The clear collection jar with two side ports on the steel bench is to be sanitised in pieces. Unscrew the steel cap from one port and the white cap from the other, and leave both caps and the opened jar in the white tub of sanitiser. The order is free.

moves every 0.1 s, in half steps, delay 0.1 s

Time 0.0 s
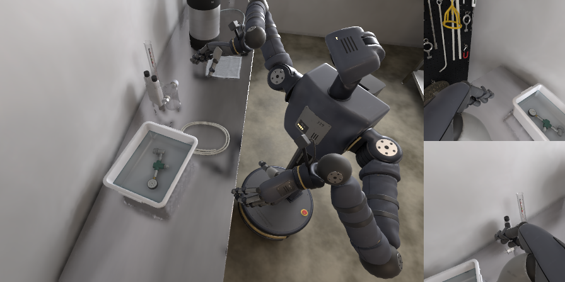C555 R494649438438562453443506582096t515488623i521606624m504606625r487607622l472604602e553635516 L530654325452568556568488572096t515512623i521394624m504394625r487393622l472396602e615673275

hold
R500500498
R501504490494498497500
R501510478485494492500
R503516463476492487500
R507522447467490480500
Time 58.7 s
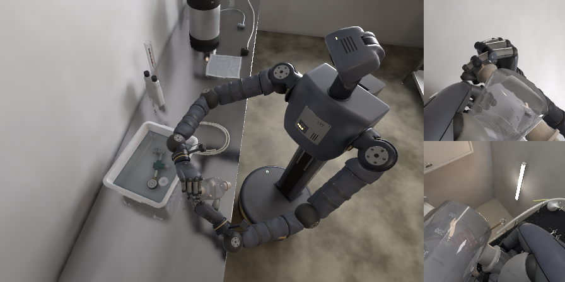C555 R489698324506559420550428451000t519533622i518546621m506547561r490543556l478542551e502700445 L497713343491510599585553503073t516499624i521412625m503410625r488409621l472411609e596730320

hold
R502502504t498517494i501490495m500499501
R503498508t499506498i500497498m500500501
R502496512t500499500i500501500
R500494514t500498500i500502500
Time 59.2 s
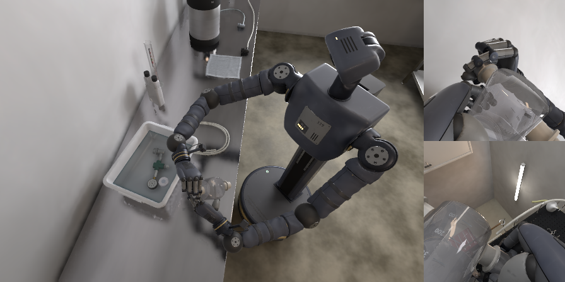C555 R489697325506558419550428452000t519532622i518547621m506547561r490543556l478542551e502700446 L497713343491510599585553503073t516499624i521412625m503410625r488409621l472411609e596729320

R500492516t500497500i500503500
R498490518t499497500i500503500
R499486520t497487501i499520502m500498504r500498503l501498502
R499480526498498500500t497478502i499534502m500496506r500499503l501497503 L501500494500498500500
R497468541498486500500t497477502i498543499m500495509r500498507l500498505 L501500490493494505500
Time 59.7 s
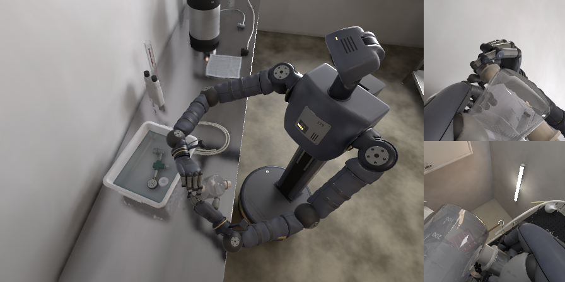C555 R489695329506558419550428452016t518523623i518563624m506546565r490542558l478541552e501699450 L497712343491511599585553502073t516498624i521412625m504410625r488408621l473411609e595729319

R496456549496472501500t498485501i498529499m500499508r500500504l500499504 L500498488482492514500
R492442551494458499500t499494500i499508500r500500504 L499494480463486527500
R494436547494450499500t499499500i499494502r500500502l501500502e492480440 L500486470448480537500
R504442528503452496500r500500502l501500502e492470422 L503478461437476544500
R519452506516458496500r500500502 L505474461430476549500e530490452
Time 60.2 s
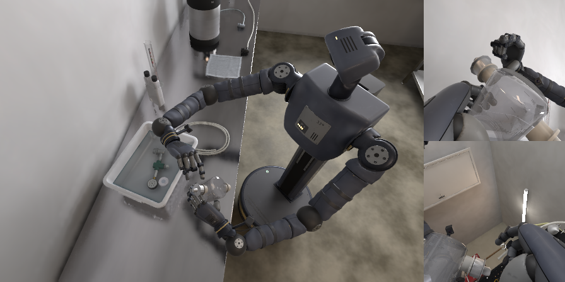C555 R488681342533555423562426474048t515504624i515592625m506544574r490541564l479539557e499694440 L496711337473537589570571492073t516498624i521412625m504410625r488408621l473411609e598728314

R536454499527472503500l500500502 L510468464428474550500e540490447
R547460504532488510500r500499501 L516464470428474552500e543496458
R558468513533506518500r500499501 L522460479428474552500
R565476520529522522500 L522460485430474549500
R566494524519536524500 L523462489433476547500
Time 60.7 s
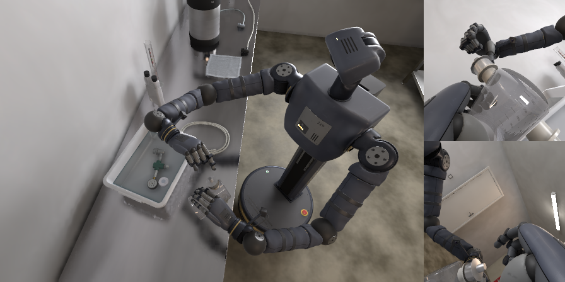C555 R500672344536575445570439463047t515504624i515589626m506544574r490540566l478539560e497682442 L498703326430560540539578452073t516498624i521412625m504410625r488408621l473411609e610728304

R565510522507546521500 L525466491437478544500
R557528521491552511500 L526468495443480542500
R545540522475556495500e528524625 L524472499447480539500
R531534518474548483500e529516603 L516480502463486527500
R515518508487538475500 L508492501483494512500
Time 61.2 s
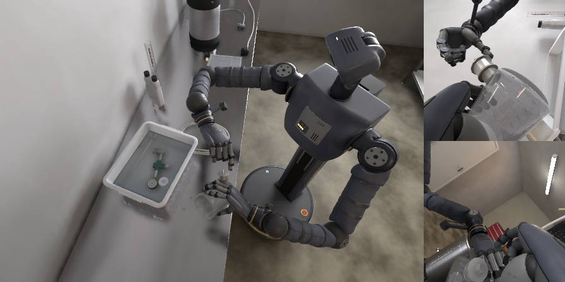C555 R513678350502575434550442436047t515504624i515589626m506544574r490540566l478539560e501684471 L504693323407536495525554420073t516498624i521412625m504410625r488408621l473411609e619731302

R503508496497524478500
hold
hold
L500498502502502498500
hold
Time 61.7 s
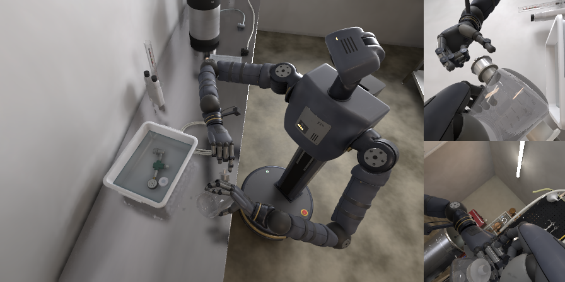C555 R514679349501573431534435432047t515504624i515589626m506544574r490540566l478539560e502682474 L504693322406533492525552418073t516498624i521412625m504410625r488408621l473411609e620731302

hold
hold
L500500498
L500500498
hold
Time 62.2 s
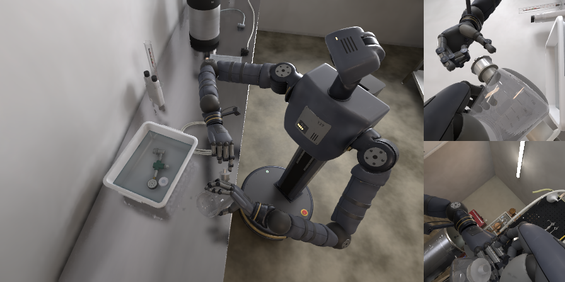C555 R514679349501573431534435432047t515504624i515589626m506544574r490540566l478539560e502682474 L504693323406534493525552418073t516498624i521412625m504410625r488408621l473411609e619731302

hold
hold
R501502496t500501500
R498518486497496504500t500505500i500496500
R495536474495490507500
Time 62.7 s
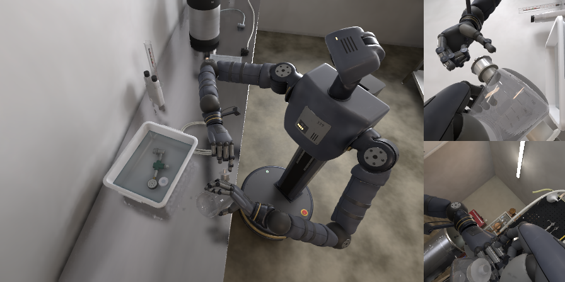C555 R514680349501572431535435432047t515505624i515589626m506544574r490540566l478539560e502684473 L504693323406534493525552418073t516498624i521412625m504410625r488408621l473411609e619731302

R494536472t500505500
R499524478t500503500i500496500 Lm501509500r499504500
R503512490i500498500 L502498500
Rt500509500i500491500m500500498r500500498l501501498
Rt500502500i500498500m500500501r501500500l501500500
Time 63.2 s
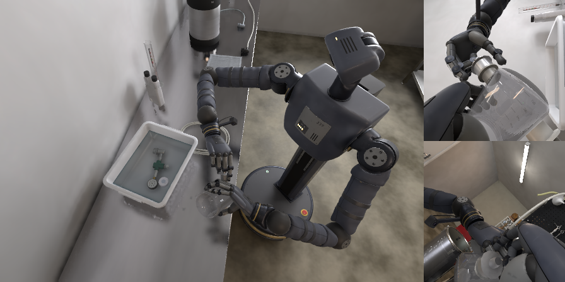C555 R514686343502571430539435435038t515511624i515583626m506544574r490540566l478539560e501688469 L504693322406534493525552418073t516498624i521412625m504410625r487408621l473411609e620731302

Rt500508499i500492499m500500499r500500499l500500499
Rt500496500i500503500m500500501r500500501l500500501
Ri500503500
Rt500503500i500495500
R500498500t500505500i500495500
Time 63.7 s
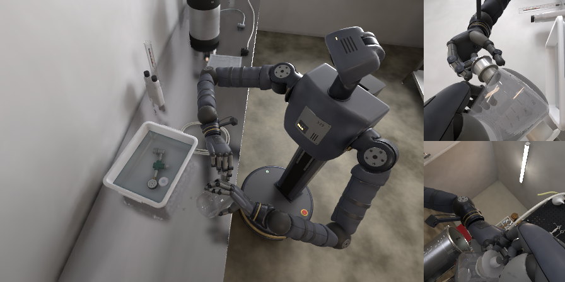C555 R514686344502571430539435435035t515513624i515581626m506544574r490540566l479539559e501688469 L504693322406534493525552418073t516498624i521412625m504410625r487408621l473411609e620731302

Ri500495500
Rt500504500i500495500
Rt500504500i500495500
Ri500494500
Rt500504500i500494500
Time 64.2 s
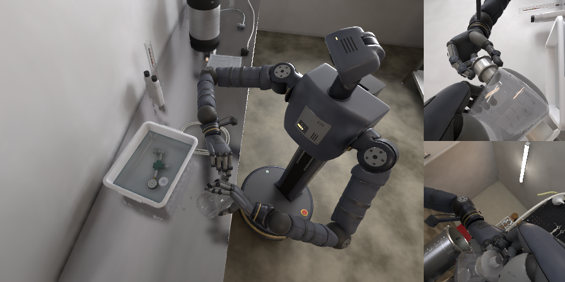C555 R514686344502571430539435435022t515520624i515572626m506544574r490540566l479539560e501688469 L504693323406534493525552418073t516498624i521412625m504410625r487408621l473411609e620731302

Rt500504500i500499500
Rt500504500
Rt500506499i501491498l500500499
Rt501512497i502482496m500500497r500500497l500500497
Rt501518495i503477493l501500497
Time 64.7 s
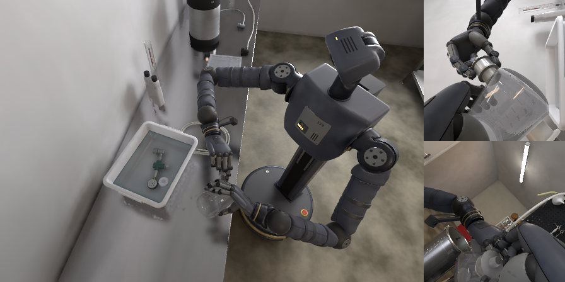C555 R514686344502571430539435435018t515524624i515570626m506544574r490540566l479539559e501688468 L504693323406534493525552418073t516498624i521412625m504409625r487408621l473411609e620731302

R500500502499490510500m500500497r500500497 L500500500499502496500
R500500502499472526500t502519495i503479494m500500497r500500497l501501498 L496502501501508490500
R500500502500454546500m500500497l501500498 L492504501500516484500
R500500502498438561500m500500497r500500497l500500498 L488506504499522478500
R500500502497430569500m500500497r500500497l500500498e485486429 L488506504499524476500
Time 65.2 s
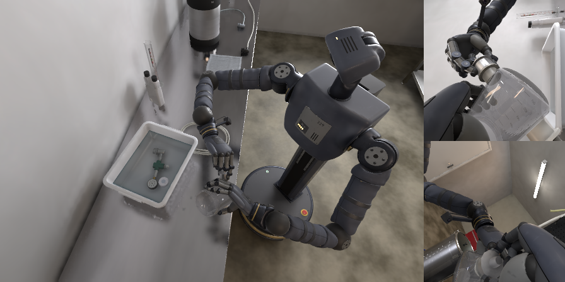C555 R514686344502571430569448449016t516525624i516568625m506544569r490540561l479540555e500692459 L503694324409541501522549416073t517498624i521411625m504409625r487408621l473410609e615726298

R502500502495428573500t501515496i502482495m500500497l500500498 L488506504501526474500
R502500504496428575500t500509498i500488497m500500497r500501497l500501498 L491506505501526474500
R502500504497428575500t500507499i500490498m500500497l500501498 L493506507501526474500
R501500504497430575500e492446437 L493508509499526474500
R501500504497430573500m500501498r499501499l500501499 L495508509499526474500
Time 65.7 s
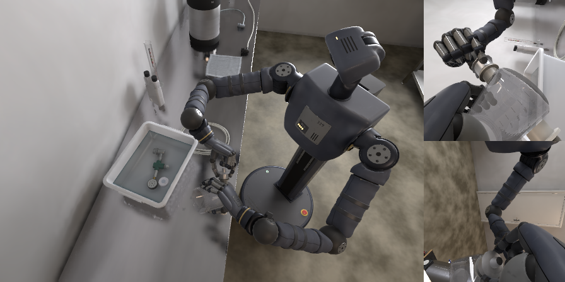C555 R514686344502569428599510512017t516524624i515568625m506544564r490541557l479541552e497682440 L500697327423561520513545411073t517498624i521411625m504409625r487408621l473410609e604715295

R501500504497430575500l500501499 L495508509501526474500
R501498504497430575500e500446466 L497508508501526474500
R501498504498438567500r500501499 L499506510499524476500
R501498504499450557500 L499504508499520480500
R500498502499466538500t500510498i502488497r500501499 L501502506500514488500t498465496m501510499l501500500
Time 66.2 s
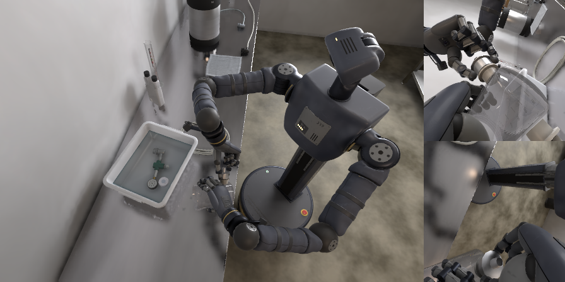C555 R514686344502569427548563561018t515524624i514568626m506545563r490542556l478542551e497670431 L500700330445577533504542409073t517498624i521411625m504409625r487408621l472410609e593705296

R500500502498484516500t501513497i503486496 L502500502501508494500
Rt501515497i503484496r500501500
Rt501517496i503483495 L502498500500502500500
Rt502519495i503481495
Rt501509498i501490498
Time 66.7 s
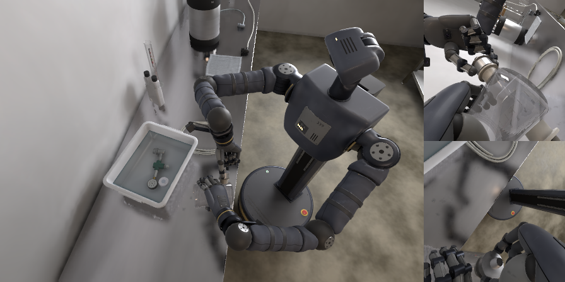C555 R514687344502568427532568565017t515524624i515567625m506545563r490543556l478542551e497669431 L500701330450579535502541409072t516497624i521411625m504409625r487408621l473410609e591704297

Rt500499500i499500500
Rt500498500i500501500
Rt500497500i500503500
Rt501497500i501503500
Rt501492500i501509500m500499503r500499502l500499501 L502500500
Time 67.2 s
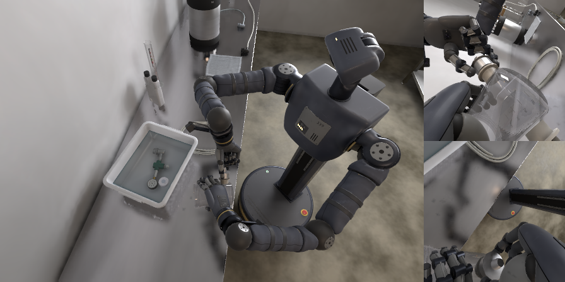C555 R514686345502568427533568565021t514521624i515570626m506545563r490543556l478542551e497669431 L500700330450579535501541409072t516497624i521411625m504409625r487408621l473409609e591704297

Rt500491500i500510500m500499507r500497504l501497503 Lr501505501l499502501
Rt500494500m500498507r500498506l501498505
Rm500499507
Rm500500505r500500503l500500502
Rr500500502l500500502 Lt500466497r500504500
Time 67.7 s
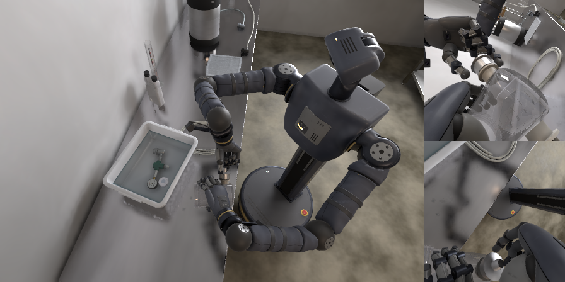C555 R514686345502568427533569565034t515513624i515580626m506543571r490541562l479539556e497669431 L500701330450579536501542409072t516497624i521411625m504409625r488407622l473410609e591704297

Rm500501502r500500502
R500500500501510490500r500500502 L502498498501496504500
R500502500502526471500r500500502l500500502 L501498496501490510500
R500502500502544453500r500500502 L503496494500484514500
R500502498502560437500 L505492491501480520500
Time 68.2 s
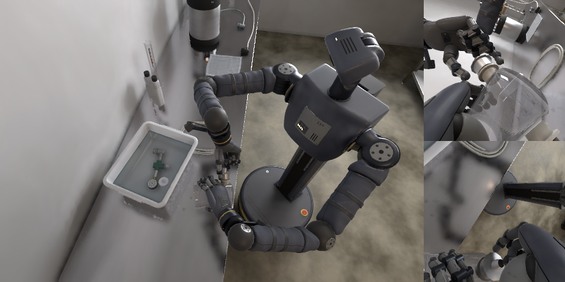C555 R514687344502569427551562560034t515513624i515580626m506544574r490541565l478539558e497672432 L500700329444576533503542409073t516497624i521411625m504409625r488407622l473410609e595707296

R500500500503568429500l501500501 L507490491501478524500
R500498500503568427500e500544544 L507490491501476526500
R500498500503570427500 L509490493501476524500t501466497
R500498502505570427500 L509490493501476524500
R500500502503570427500 L509490493501476526500
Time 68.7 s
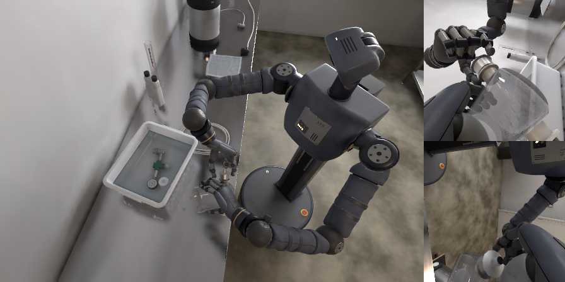C555 R514687344502570429600506508034t515513624i515580626m506544574r490541566l479539559e497685444 L501697326423561519513544411073t516497624i521411625m504409625r488407622l473410609e607718295

R500500500503570427500e513542573 L511490491501476526500
R500498500503572427500 L511492493501476524500
R500498500503572429500 L513492494501476524500
R502498500502566435500e513498569 L514494496501478522500
R502498498501554447500 L511494495502482518500
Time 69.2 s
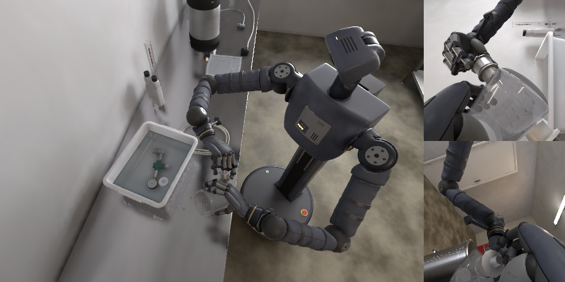C555 R513687344502571430565446447034t515513624i515580626m506544574r490541566l479539559e501691464 L503694323409541500522549416072t516497624i521411625m504409625r488407622l473410609e618728300

R500498498502536466500 L505496495502488512500
R502498500500516484500 L502498498501494506500
hold
R500500500 Lt502466497r499504500l500502501
hold
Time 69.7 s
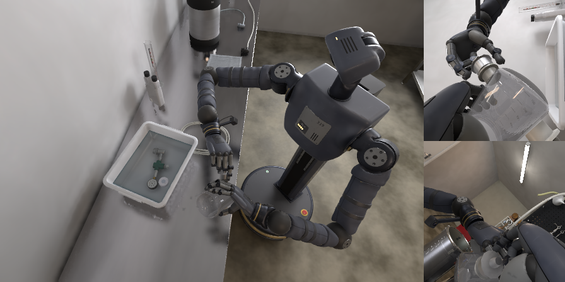C555 R514686344502571430539435435034t515513624i515580626m506544574r490541566l479539559e501689469 L504694322406533493525552418072t516497624i521411625m504409625r488407622l473410609e620731302

hold
hold
L500498502
L501498504
hold
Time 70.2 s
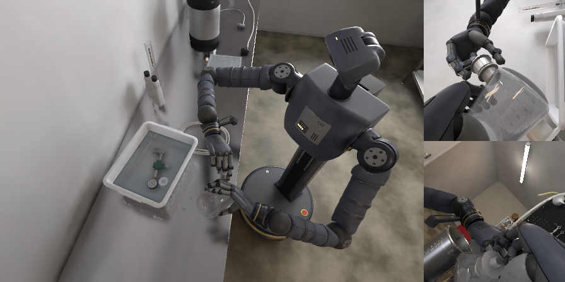C555 R514686344502571430539435435034t515513624i515580626m506544574r490541566l479539559e502689469 L504693323406533493525552418072t517497624i521411625m504409625r487408622l473410609e620731302

hold
hold
Rt500505500i500495500
hold
Rt500505500i500495500 Lt499466497r500504500
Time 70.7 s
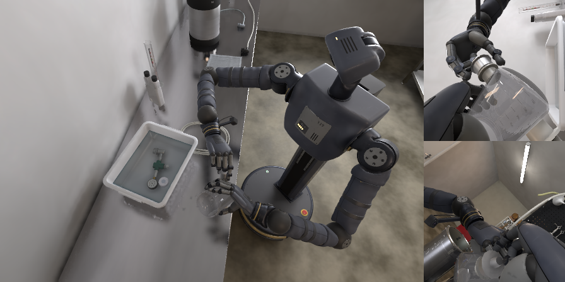C555 R514686344502571430539435435031t515515624i515578626m506544574r490541566l479539559e502689469 L504693323406533493525552418072t517497624i521411625m504409625r487408622l473410609e620731302

Rt500504500i500495500
Rt500504500i500494500
Rt500504500i500494500
Rt500504500i500494500
Rt500504500i500494500
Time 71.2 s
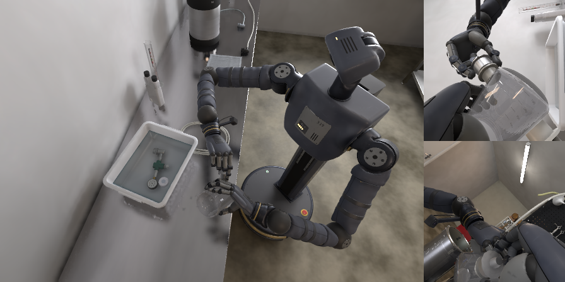C555 R514686344502571430539435435021t515521624i515570626m506544574r490541566l479539559e501689469 L504693323406533493525552418072t517497624i521411625m504409625r488408621l473410609e620731302

Rt500504500i500499500
Ri500494498
Rt501511497i502487496m500500498r500500498l500500498
Rt501518495i503480494m500500497r500500497
R500498502499490510500t501519495i503480494m500500497l501500497 L500500500499504496500
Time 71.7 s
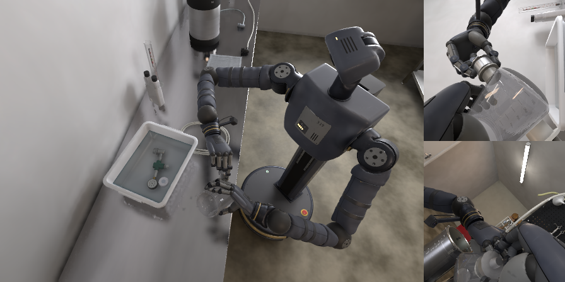C555 R514686344502571430539435435017t515524624i515568625m506544573r490541565l479539558e501689469 L504693323406533493525552418072t517497624i521411625m504409625r488408621l473410609e620731302

R501496504499472526500i503480494m500500497r500500497 L496498501501510490500
R500498502500454544500m500500497r500500497l501501498 L490500501500516484500
R500500502498440561500m500500497l500500498 L488506502499520478500
R500500502497430569500m500500497r500500497l500500498e485488429 L488506504499524474500
R502500502497428573500 L491506505499526474500
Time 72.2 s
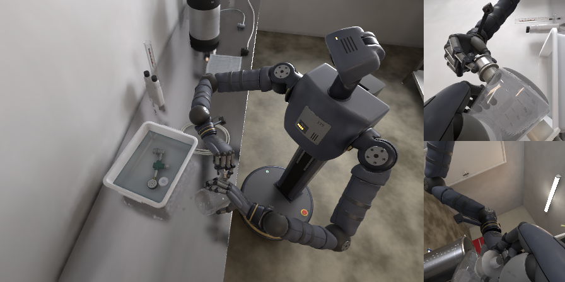C555 R514686344502570429581457460016t515525624i516567625m506544568r490541561l479540555e499691456 L502695325411545505521549415072t517497624i521411625m504409625r488408621l473410609e613724297

R502498504497428575500i502480494m500500497r500501497l500501498 L493506505499526474500
R502500504497428575500e488448435 L493508507499526474500
R501498504497428573500m500500497r500501498l500501498 L493508507499526474500
R501498504497430573500 L493508509501526474500
R501500504496430575500m500501498r499501498l500501499 L495510509500526472500
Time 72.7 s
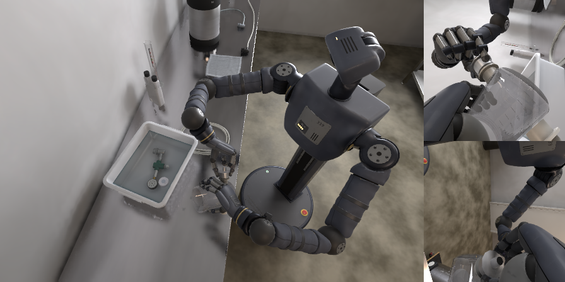C555 R514686344503569428594523525016t515525624i515567625m506544564r490541558l479540552e497679437 L500697327427565523511544411072t517497624i521411625m504409625r488408621l473410609e602713295

R501500504496430575500 L497510508499526474500t498466497i499519500r500505500l501502501
R501498504497438569500 L499508508499524476500
R501498504499450557500t501514496i503483495r500501499l500501499e500460486 L501506508499520480500
R501498504499466536500t501512497i503485496 L501504506500514486500
R500498502498486516500t501514496i503483495 L502500502501508494500
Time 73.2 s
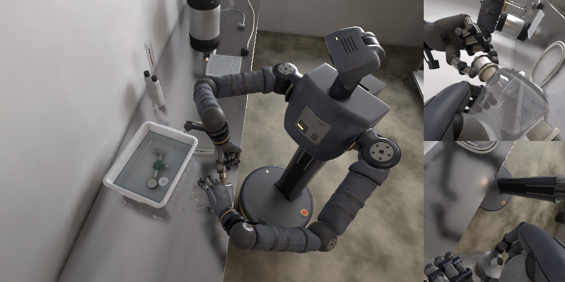C555 R514686345502569427538567564016t515525624i515567625m506545563r490543556l478542551e497669431 L500700330448578534502541409073t516497624i521411625m504409625r487408621l473411609e592704296

Rt501517496i503481494
Rt501518495i503480494 L502500500
hold
Rt500509498i501490498
Rt500499500i499500500
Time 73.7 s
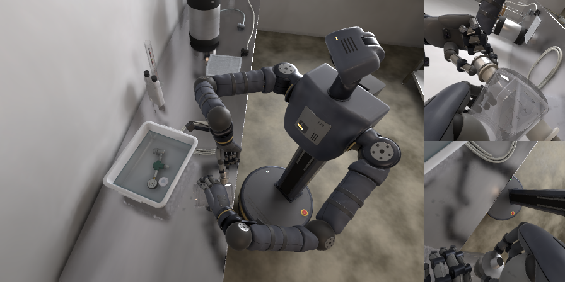C555 R514686345502569427533568565016t516525624i515567625m506545563r490543556l478542550e497669431 L500700330450579535502541409073t516497624i521411625m504409625r487408621l473411609e591703297

Rt500498500i500501500
Rt500497500i500502500
R500500502t500497500i500503500
Rt500493500i500509500m500499503r500499502l500499501
R500500500500500500500t500489500i500511500m500499507r500498506l501497503
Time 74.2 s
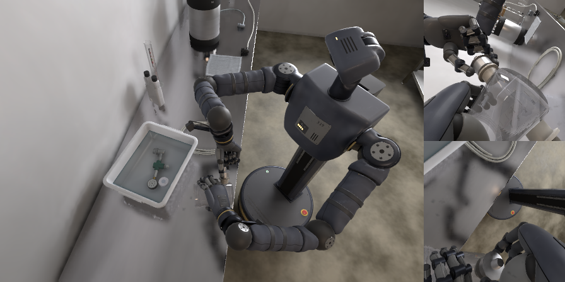C555 R514686345502568427533568565023t515520624i514571625m506545563r490543556l478542550e497669431 L500701330450579536501542409073t516498624i521411625m504409625r487408621l473411609e591704297

Rt500493500m500498507r500499504l500498504
Rm500499507r500497504l501498506
Rm500500505r500499505
R502498502501510490500l501500504 L502498500501496504500
R502498502500526472500l500500502 L501494496501490510500
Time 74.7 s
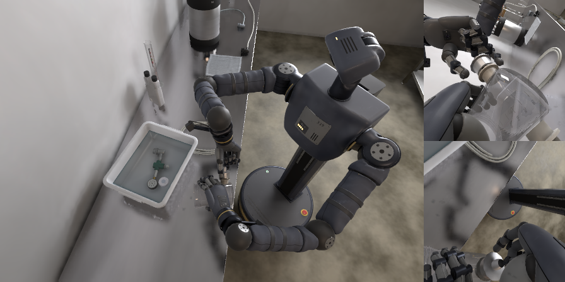C555 R514686345502568427534568565035t515512624i514581625m506543573r490540563l479539557e497669431 L500700330450579536501542409073t516498624i521411625m504409625r487408621l473411609e592704297

R500500500502544451500m500500501r500500502l500500502 L503492494500484516500
R500500500504558437500 L505490491501480520500
R500500500503566429500r500500501 L507490491501476522500
R498498500503570427500 L507490491501476524500e549536492
R498498500505570427500 L509490493501476526500
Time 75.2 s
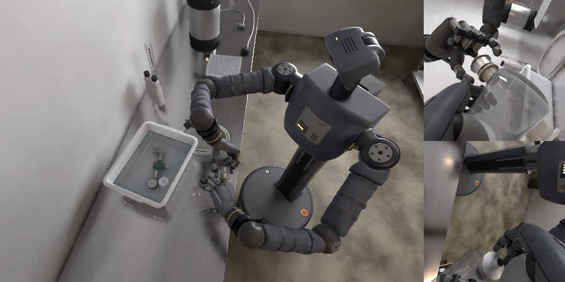C555 R514686345502569428588532534035t515512624i514581625m506543574r490540566l478539560e497680438 L500698328431568525510543410073t516498624i521411625m504409625r487408621l473411609e603713294

R500498500503570427500e504542564 L509490491501476526500l499501500
R502500500503570427500 L511490491501476524500
R500498500503572427500 L511490493501476524500
R500498500503572429500 L511492495501476524500
R500498500503572429500 L511492495501476526500
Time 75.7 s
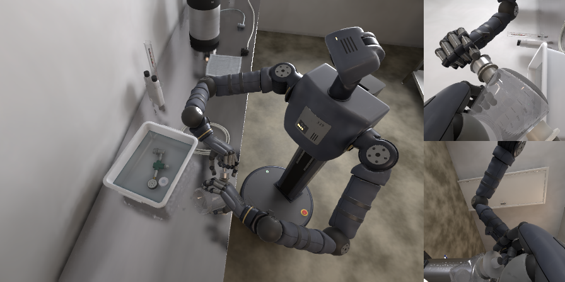C555 R514686345502571429588466468035t515512624i514581625m506543574r490540566l478539560e499691457 L502695325413549507520547414073t516498624i521411625m504409625r487408621l473411609e614723296

R502498500504564435500e513498571 L511492495501478524500
R502498500501554447500 L511494495500482518500
R502498500499536464500 L508496497502488512500
hold
R500500498499504496500 L500500500
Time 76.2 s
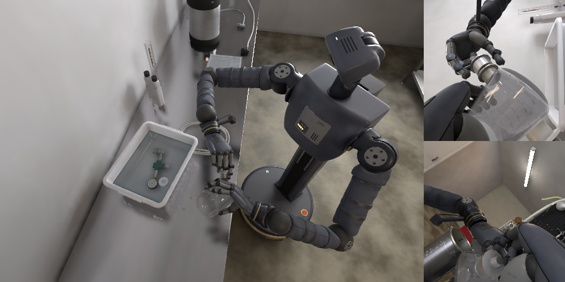C555 R514685345502571430540435435035t515512624i514581625m506543574r490540566l478539560e502689469 L504693323406533493525552418073t516498624i521411625m504409625r487408621l473411609e620730300

hold
hold
R502498502
Rt500505500i500495500
hold
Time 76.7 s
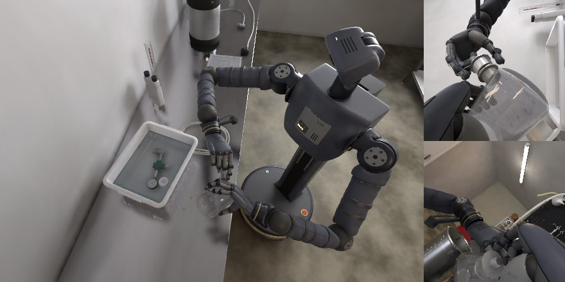C555 R514685345502571430539435435035t515512624i514581625m506543574r490540566l478539560e502689469 L504693323406533493525552418073t516498624i521411625m504409625r487408621l473411609e620730300

Rt500505500i501495500
Rt500504500i501495500
Rt500504500i500495500
Ri500495500
Rt500503500i500495500
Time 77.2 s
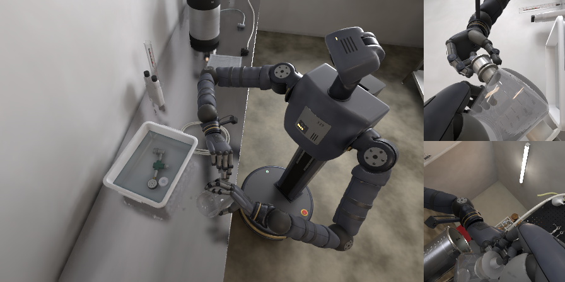C555 R514685345502571430539435435024t515519624i515573625m506543574r490540566l478539560e502689469 L504693323406533493525552418073t516498624i521411625m504409625r487408621l473411609e620730300

Rt500503500i500495500
Rt500503501i500499500
Rt500503501
Rt500505499i501492498l500500499
Rt501512497i502484496m500500497r500500497l501500497
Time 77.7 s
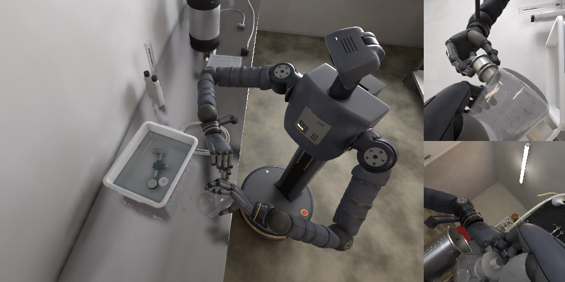C555 R514685345502571430539435435020t515522625i515571626m506543574r490540566l478539560e502689469 L504693323406533493525552418073t516498624i521411625m504409625r488408621l473411609e620730300

Rt501518495i503478494
Rm500500497r500500497
R500500502501490510500t501518495m500500497r500500497l501501497 L498500500499504496500
R500500502499472526500m500500497r500500497 L496502501499510490500
R500500500498454545500i502480494m500500497r500500497 L492504501500516484500
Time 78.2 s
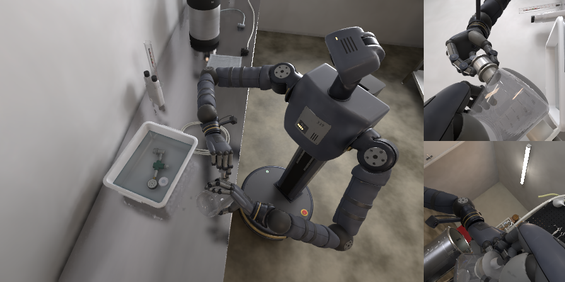C555 R514686345502571430546437438016t516525624i516568625m507543570r490540562l479540555e501691467 L504693324407535495524551418073t517498624i521411625m504409625r487408621l473411609e619728299

R498502500498440561500m500500497r500500497l500500498 L488506502499520478500
R500500502497430571500e483482432 L488506504499524474500
R501498504497428573500m500500497r500501497l500500498 L491508505499526474500
R502498504497428573500 L493508507501526474500
R502500504496428575500 L493508507501526474500
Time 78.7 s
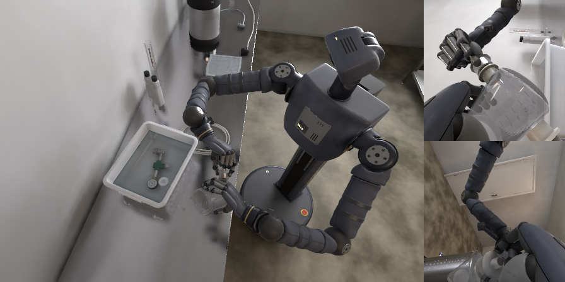C555 R514686345503570429597481485016t516525624i515567625m507543565r491540558l479540552e498687448 L501696326416554512517547413073t517498624i521411625m504409625r487408621l473411609e610719295

R501500504496430575500m500501498r499501499l500501499 L493508507499526474500
R501500504497430575500e495444446 L493508509499526474500
R501498504497430575500 L495508509499526474500
R501498504497432575500m500501499r500502499l500501499 L497508508499526474500m500509499r501505501l501501500
R502498504497438569500 L497508508499524476500
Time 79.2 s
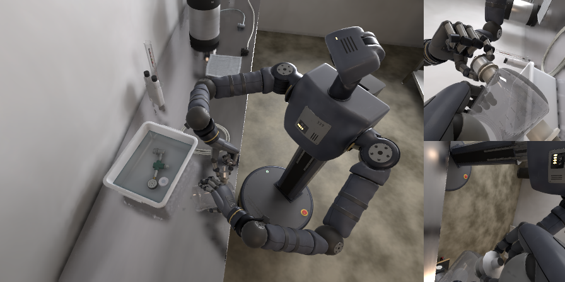C555 R514686345503569427574548548016t516525624i515567625m507544563r490541557l478541551e497674434 L500699329436571529507543410073t516498624i521411625m504409625r487408621l473411609e597708295

R502500502499450557500 L499506508499520480500
R501498504499466536500 L501504506500512486500t498465497r500503500
R501494506500484516500 L501500504499506494500
R501494506
R501496504
